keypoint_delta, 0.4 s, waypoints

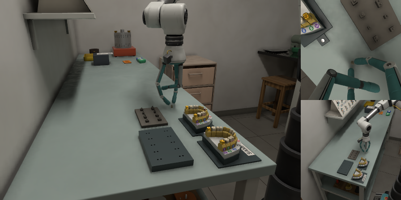R 79 285 728, 0 100 0, -64 0 77, 43, tips 0 54 154, 13 8 199, -13 8 200. Base. Camera 311, 0 36 93, 100 1 0

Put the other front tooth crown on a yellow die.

R500511500503501497497501504t500500500i500500500m500500500 B500500500
